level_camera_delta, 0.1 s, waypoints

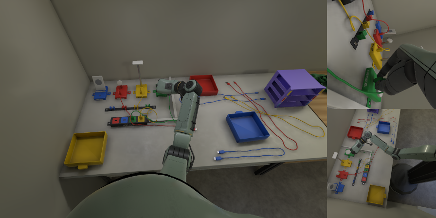R -8 671 679, -12 75 65, -97 -23 8, 1, tips 18 42 150, 22 69 152, 8 54 78, -14 51 69. Base. Head -17 51. Camera 721, 0 78 62, 100 0 0

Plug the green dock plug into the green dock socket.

R497502505484492494499t503512497i502488496m500500499r500501499 B500500500 E501500
